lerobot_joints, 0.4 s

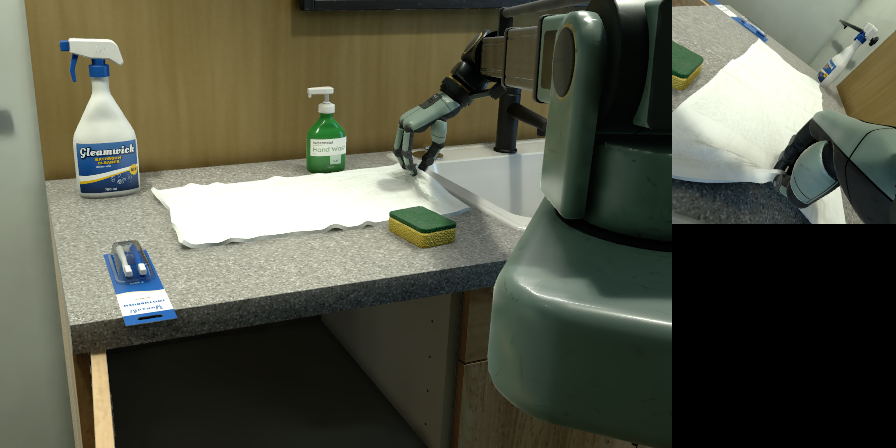R joints 67 83 185 188 39 -90 -105, 445 -630 43, 6 -1 -100, 82 58 4, 0, tips 16 42 121, 21 57 125, 5 55 123, -12 54 122. Torso joints 696. Camera 56 683 419, 36 -87 -34, -92 -39 2
{"j1.pos": 66.7, "j2.pos": 83.0, "j3.pos": 184.7, "j4.pos": 187.5, "j5.pos": 38.8, "j6.pos": -90.4, "j7.pos": -104.9, "grip.pos": 0, "thumb_x.pos": 15.9, "thumb_y.pos": 42.5, "thumb_z.pos": 121.3, "index_x.pos": 20.7, "index_y.pos": 57.2, "index_z.pos": 124.8, "middle_x.pos": 4.5, "middle_y.pos": 55.3, "middle_z.pos": 123.3, "ring_x.pos": -12.1, "ring_y.pos": 53.9, "ring_z.pos": 121.7, "t1.pos": 695.5}

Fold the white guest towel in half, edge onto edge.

{"j1.pos": 66.6, "j2.pos": 83.2, "j3.pos": 184.1, "j4.pos": 186.9, "j5.pos": 38.9, "j6.pos": -90.6, "j7.pos": -104.7, "grip.pos": 0, "thumb_x.pos": 18.9, "thumb_y.pos": 67.5, "thumb_z.pos": 108.3, "index_x.pos": 19.9, "index_y.pos": 37.2, "index_z.pos": 116.8, "middle_x.pos": 4.5, "middle_y.pos": 48.3, "middle_z.pos": 120.3, "ring_x.pos": -12.1, "ring_y.pos": 52.7, "ring_z.pos": 121.6, "t1.pos": 695.5}
